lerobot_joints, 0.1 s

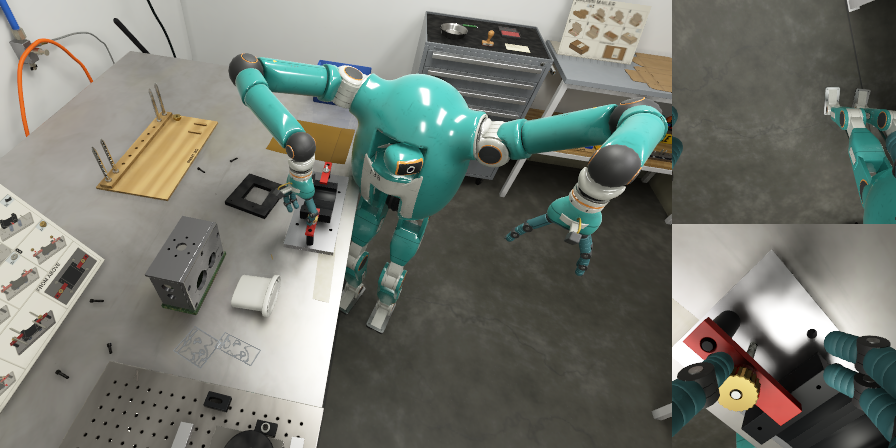R joints 104 64 -88 115 -77 78 -3, 406 -158 1000, 0 0 -100, -30 -95 0, 57, tips 0 -41 146, 12 33 146, -12 33 146. L joints 2 129 17 94 -51 95 -75, 352 436 1193, 1 0 -100, 0 -100 0, 126, tips 0 75 145, 12 -74 147, -12 -74 147. Torso joints 482. Base. Camera 1030 252 1804, -60 -28 -75, -50 86 8
{"right_j1.pos": 104.4, "right_j2.pos": 64.4, "right_j3.pos": -87.7, "right_j4.pos": 114.5, "right_j5.pos": -77.2, "right_j6.pos": 78.4, "right_j7.pos": -3.0, "right_grip.pos": 45, "right_thumb_x.pos": 0.0, "right_thumb_y.pos": -41.2, "right_thumb_z.pos": 145.9, "right_index_x.pos": 11.5, "right_index_y.pos": 33.0, "right_index_z.pos": 146.4, "right_middle_x.pos": -11.5, "right_middle_y.pos": 33.1, "right_middle_z.pos": 146.2, "left_j1.pos": 2.2, "left_j2.pos": 129.1, "left_j3.pos": 17.3, "left_j4.pos": 94.1, "left_j5.pos": -50.8, "left_j6.pos": 94.6, "left_j7.pos": -75.3, "left_grip.pos": 100, "left_thumb_x.pos": 0.0, "left_thumb_y.pos": 75.1, "left_thumb_z.pos": 145.4, "left_index_x.pos": 11.5, "left_index_y.pos": -74.1, "left_index_z.pos": 146.5, "left_middle_x.pos": -11.5, "left_middle_y.pos": -74.1, "left_middle_z.pos": 146.5, "t1.pos": 482.4, "forward.pos": 0.0, "left.pos": 0.0, "turn_left.pos": 0.0}

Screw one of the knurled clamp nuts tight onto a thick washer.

{"right_j1.pos": 104.0, "right_j2.pos": 66.7, "right_j3.pos": -87.7, "right_j4.pos": 116.9, "right_j5.pos": -77.4, "right_j6.pos": 78.4, "right_j7.pos": -3.1, "right_grip.pos": 40, "right_thumb_x.pos": 0.0, "right_thumb_y.pos": -34.9, "right_thumb_z.pos": 145.2, "right_index_x.pos": 11.5, "right_index_y.pos": 33.1, "right_index_z.pos": 146.3, "right_middle_x.pos": -11.5, "right_middle_y.pos": 33.3, "right_middle_z.pos": 146.1, "left_j1.pos": 2.7, "left_j2.pos": 128.9, "left_j3.pos": 17.2, "left_j4.pos": 94.3, "left_j5.pos": -51.0, "left_j6.pos": 94.8, "left_j7.pos": -75.1, "left_grip.pos": 100, "left_thumb_x.pos": 0.0, "left_thumb_y.pos": 75.1, "left_thumb_z.pos": 145.4, "left_index_x.pos": 11.5, "left_index_y.pos": -74.1, "left_index_z.pos": 146.5, "left_middle_x.pos": -11.5, "left_middle_y.pos": -74.1, "left_middle_z.pos": 146.5, "t1.pos": 482.4, "forward.pos": 0.1, "left.pos": 0.1, "turn_left.pos": 0.0}
